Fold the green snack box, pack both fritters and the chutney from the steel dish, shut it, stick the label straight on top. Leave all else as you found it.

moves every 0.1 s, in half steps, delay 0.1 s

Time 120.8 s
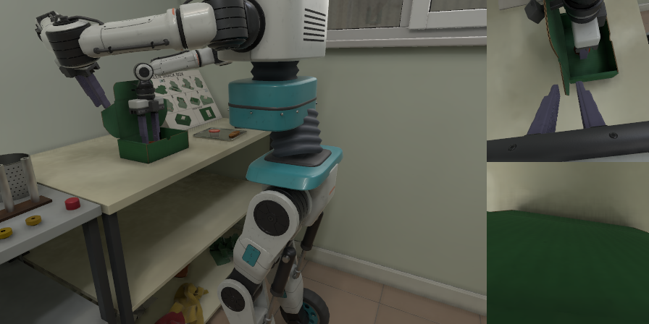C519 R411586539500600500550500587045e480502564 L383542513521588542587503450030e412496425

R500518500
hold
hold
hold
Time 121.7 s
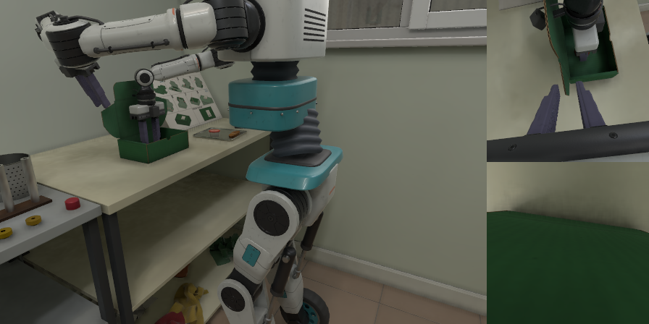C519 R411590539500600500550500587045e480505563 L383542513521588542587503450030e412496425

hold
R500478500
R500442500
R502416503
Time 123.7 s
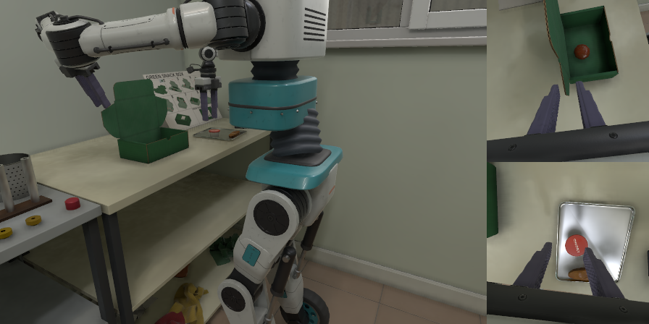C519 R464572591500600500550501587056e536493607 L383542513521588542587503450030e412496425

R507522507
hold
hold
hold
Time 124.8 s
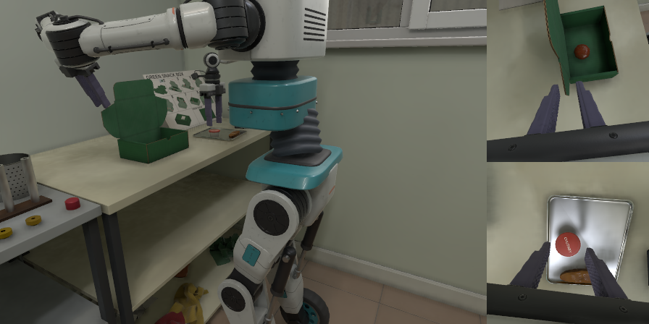C519 R466577593500600500550500587061e539495607 L383542513521588542587503450030e412496425

R497514499
R497542499e492508498
R499556498
R501548502
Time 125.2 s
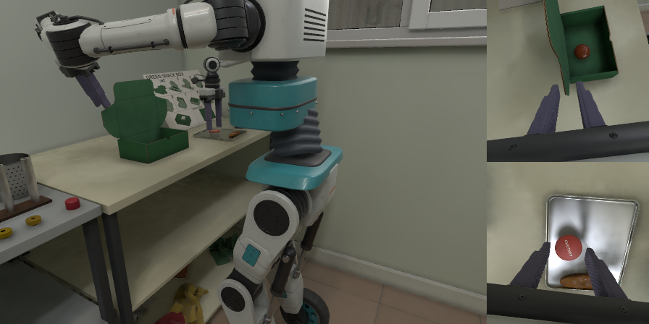C519 R466583593501600500550500587061e537496607 L383542513521588542587503450030e412496425

R501532502
R500514500
hold
hold
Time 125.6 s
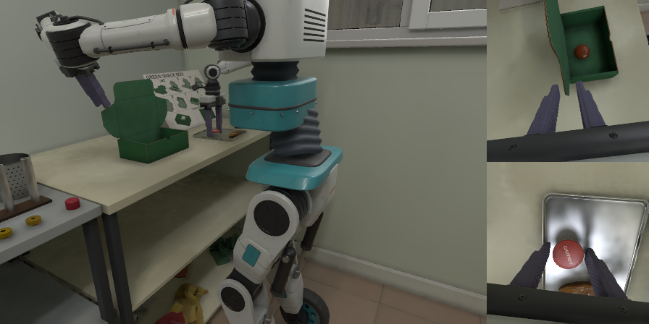C519 R466589593500600500550500587061e536499607 L383542513521588542587503450030e412496425

hold
R500500500500500500497
R500500500500500500496
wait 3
R500500500500500500497
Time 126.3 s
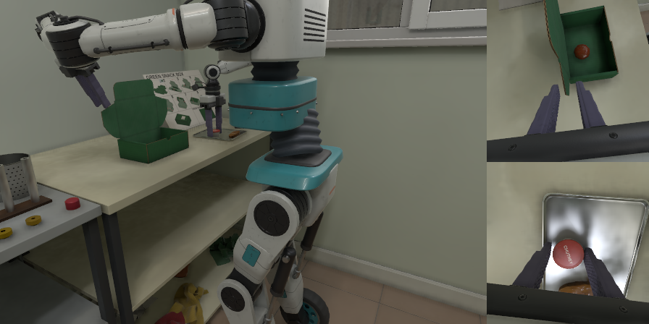C519 R466589593500600500550500587057e536499607 L383542513521588542587503450030e412496425

hold
R500500500500500500497
hold
R500500500500500500497
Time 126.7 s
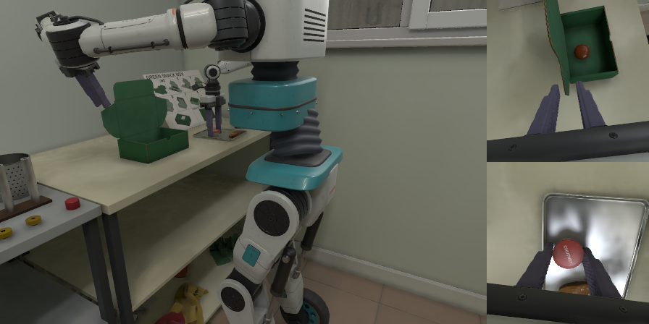C519 R466589593500600500550500587051e536499607 L383542513521588542587503450030e412496425

hold
hold
R500480500
R499446498
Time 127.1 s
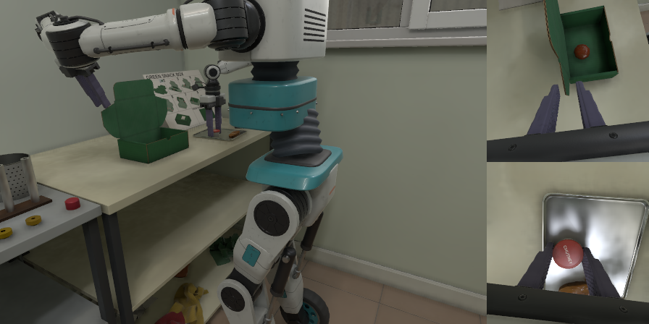C519 R466589593500600500550500587050e536499607 L383542513521588542587503450030e412496425

R482430483
R454438461
R433456444
R423470436e415490478
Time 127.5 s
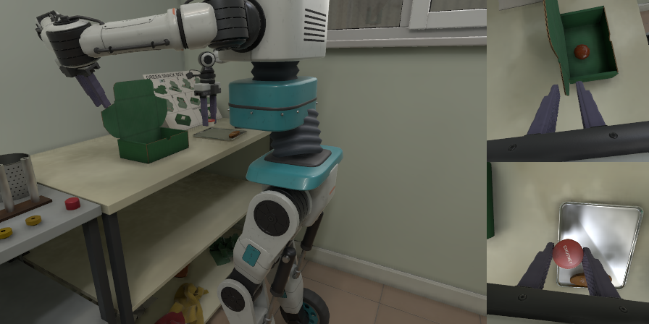C519 R459575587500600500550500587049e533495607 L383542513521588542587503450030e412496425

R419476434e409490469
R420476431e416492465
R423478429e420496460
R429484423e420498453
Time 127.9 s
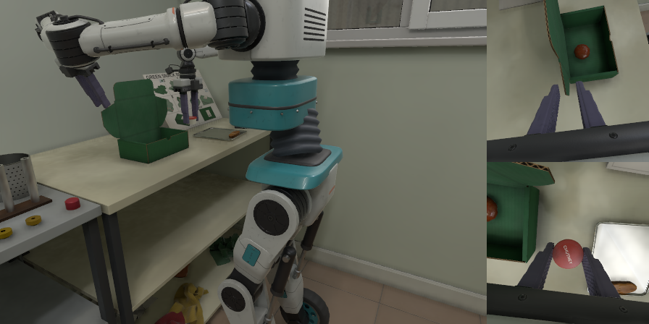C519 R442570572500600500550500587050e514493600 L383542513521588542587503450030e412496425

R439488416e428500450
R447490408e433500446
R460502416e446504452
R472516437e463510462
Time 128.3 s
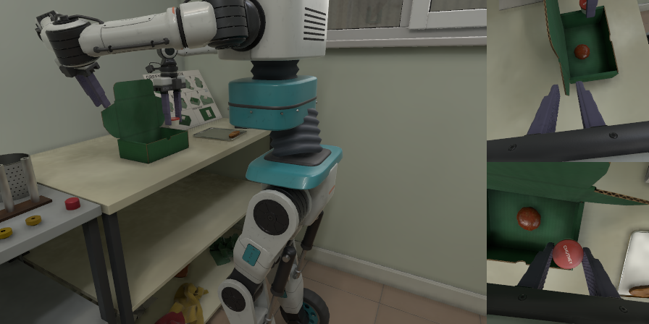C519 R429567553501600500550500587050e497493588 L383542513521588542587503450030e412496425

R482518462e480508477
R493510483
hold
hold
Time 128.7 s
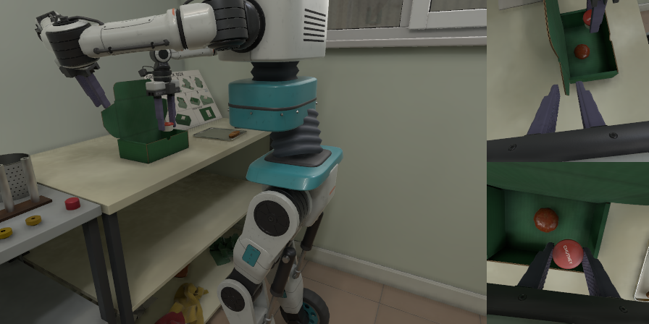C519 R426570546500600500550500587050e491494582 L383542513521588542587503450030e412496425

hold
R500534500
R500564500
R500570500
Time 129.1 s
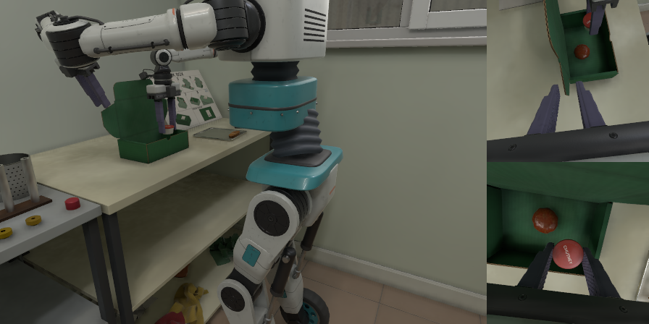C519 R426575546501600500550500587050e491496582 L383542513521588542587503450030e412496425

R500558500
R502546499
R500532500
R500518500
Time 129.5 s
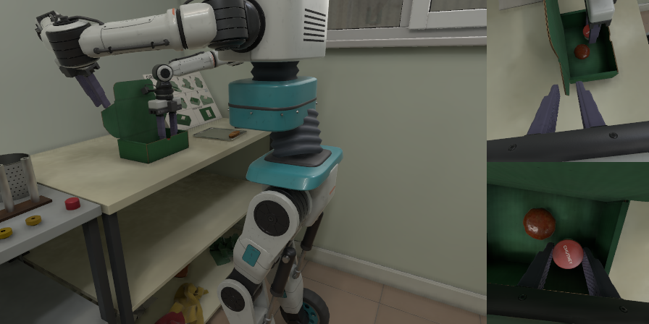C519 R426587546501600500550500587050e491503580 L383542513521588542587503450030e412496425

hold
hold
hold
R498498501500500500511
hold
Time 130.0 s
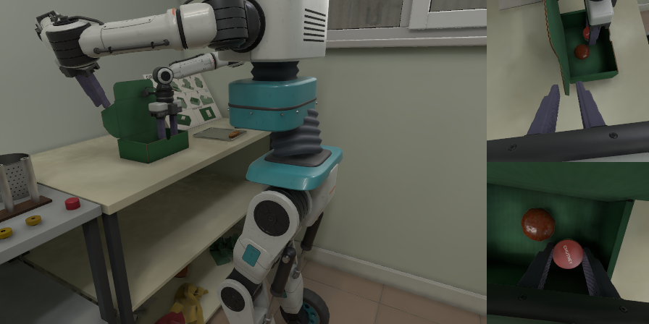C519 R426589546500600500550500587050e491505580 L383542513521588542587503450030e412496425

R500500500
hold
R500480500
R500444500e499464510
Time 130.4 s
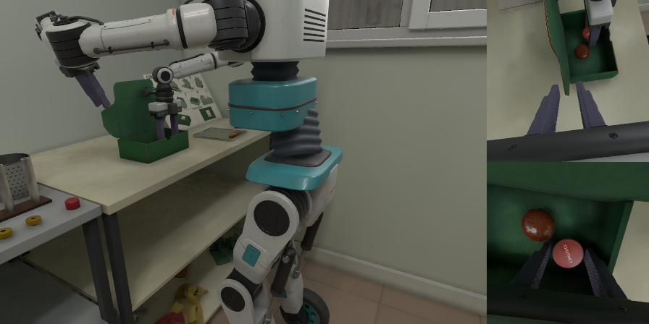C519 R426588546500600500550500587061e491504580 L383542513521588542587503450030e412496425

R503416505500502500500
R506404513500506500500
R515424533500514500500
R528464563500526500500
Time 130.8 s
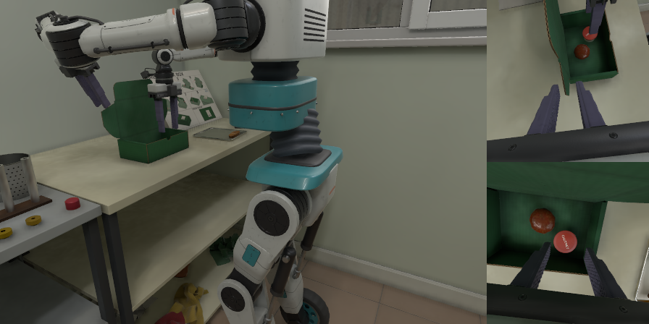C519 R427570548499600500553501585061e492496583 L383542513521588542587503450030e412496425

R538494578499536498500
R543502575499538498500e553496544
R548504564500538500500e557496541
R555502552502538499500e556496537
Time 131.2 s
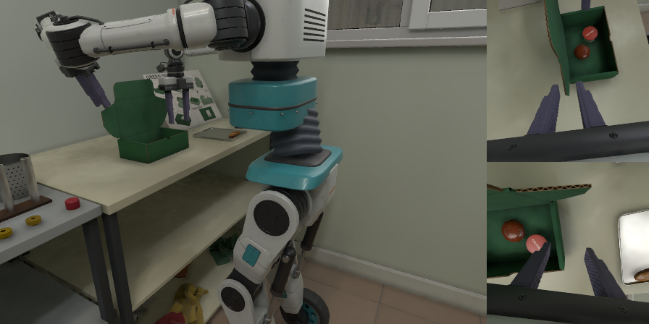C519 R436568564500600500573501568061e503493593 L383542513521588542587503450030e412496425

R560502542501538497500e556498532
R561504536500538500500e559500530
R561504534500538500500e562502528
R564504531499538498500e566498526
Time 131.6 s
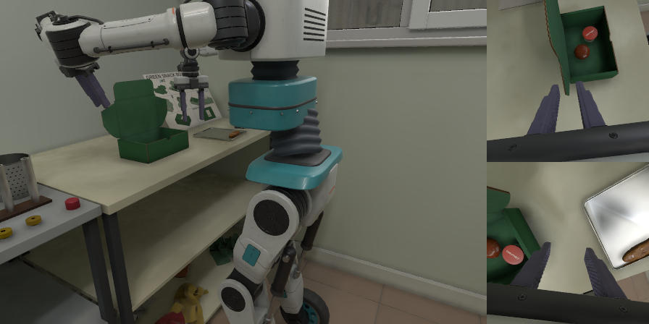C519 R449568573499600500590501543061e516493601 L383542513521588542587503450030e412496425

R564504531499538498500
R563504532500536500500
R562504531500536500500
R563504530499538498500
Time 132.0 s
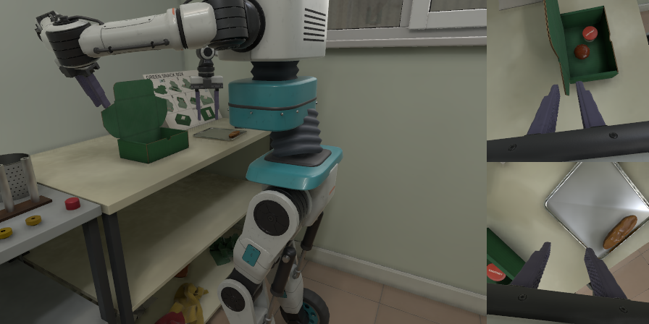C519 R463569581499600500599501515061e531493606 L383542513521588542587503450030e412496425

R563502532501538497500
R563502532501538497500
R563504530500538500500
R564508531500538500500
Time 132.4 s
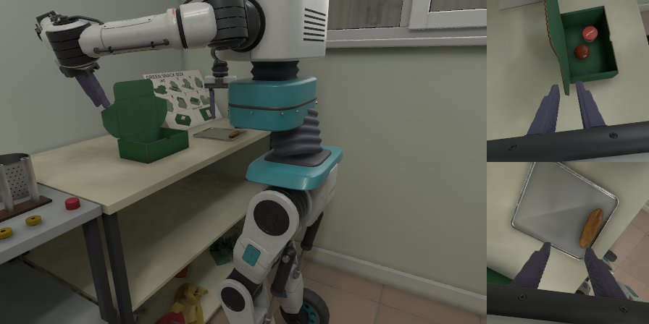C519 R477570588500600500599500485061e547492608 L383542513521588542587503450030e412496425

R554520526499530498500
R536540517499520498500
R518540509500512500500
R506520506
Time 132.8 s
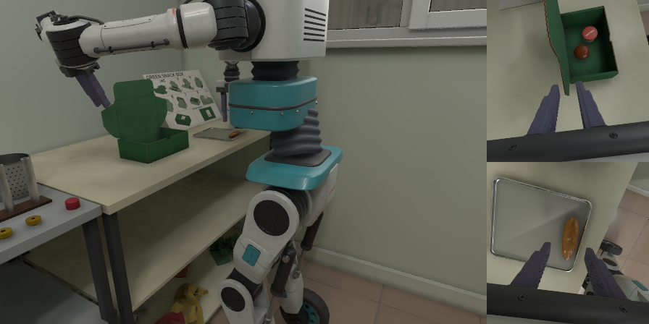C519 R487576593500600500594500466061e559493608 L383542513521588542587503450030e412496425

hold
R500500500
hold
R500514500502498499481
R498540501500496500500
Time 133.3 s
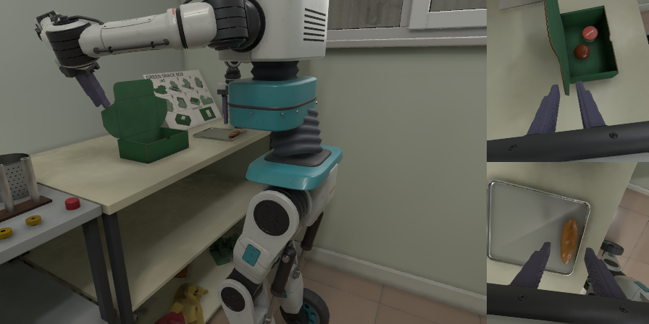C519 R488577593500600500594500465061e560494608 L383542513521588542587503450030e412496425

R498554501500496500500e484508501
R500548500e488510501
R494530502e488508501
R486514504
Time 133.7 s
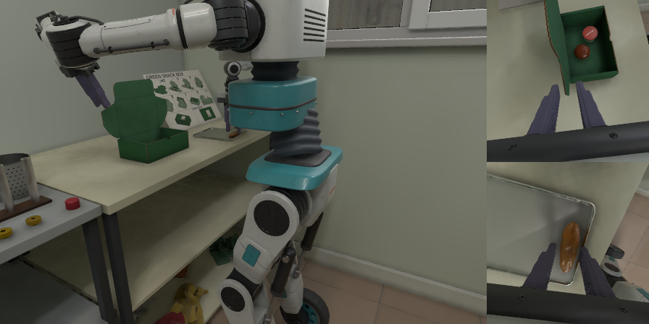C519 R487587593500600500594500467042e557496608 L383542513521588542587503450030e412496425

R484506506
R492508503
R498506501
hold
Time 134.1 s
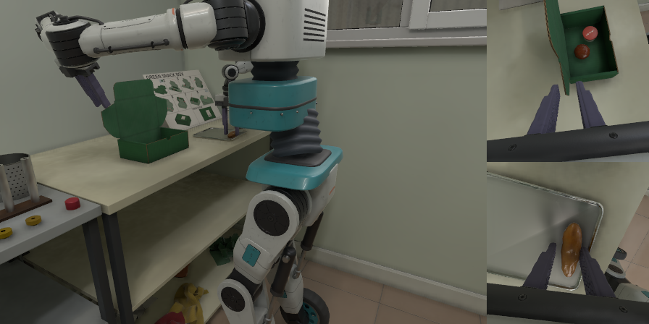C519 R485590594500600500594500467042e554497608 L383542513521588542587503450030e412496425

hold
R500500500500500500497
hold
hold
R500500500500500500497
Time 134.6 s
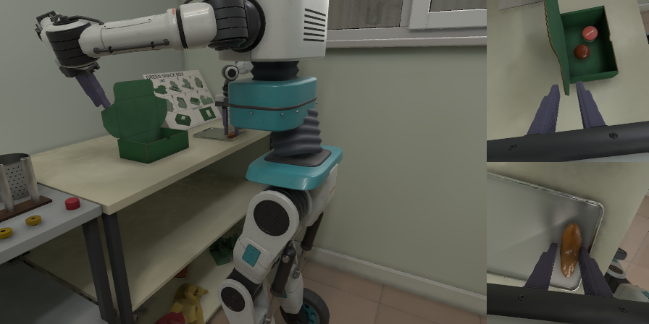C519 R485590594500600500594500467039e554497608 L383542513521588542587503450030e412496425

hold
R500500500500500500497
hold
hold
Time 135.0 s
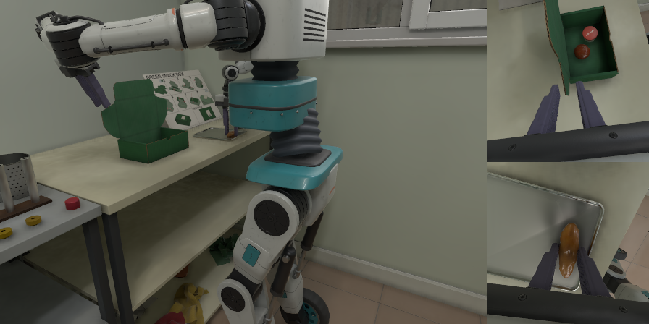C519 R485590594500600500594500467033e554497608 L383542513521588542587503450030e412496425

R500500500500500500497
hold
R500494500
R499464498
R495432496500496500497
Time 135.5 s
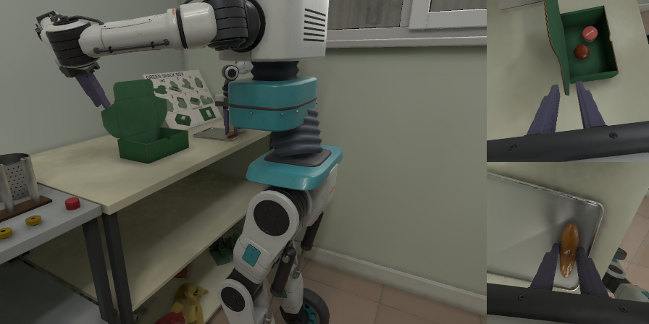C519 R485589594500600500594500467030e554497608 L383542513521588542587503450030e412496425

R476432485500484500496
R454452475499472498500
R443472469499464498500
R439484466500462500500
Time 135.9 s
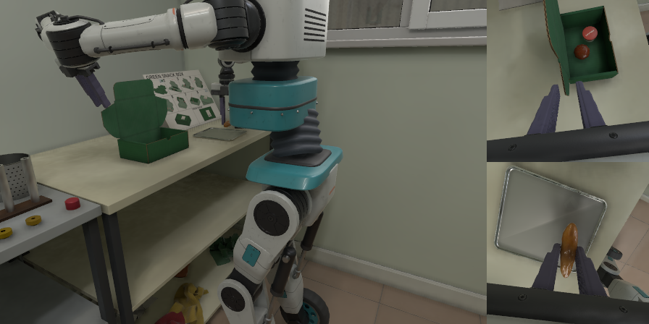C519 R480576591500600500598500478027e551494608 L383542513521588542587503450030e412496425

R440488468500464500500
R440490468500464500500e435498493
R439490466501462502500e436494490
R439488466501462502500
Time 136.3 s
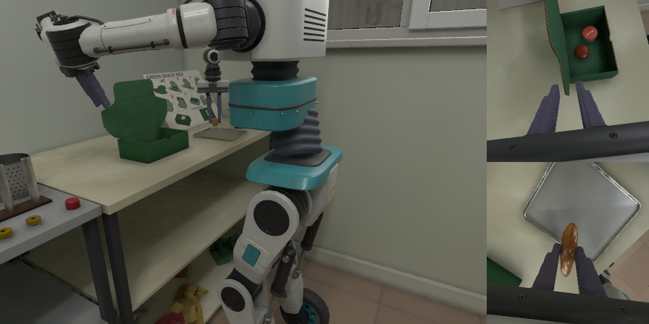C519 R466573584500600500600500507027e536494607 L383542513521588542587503450030e412496425

R440488468500464500500
R440490468498464501500
R440490468498464501500
R439488466500464500500
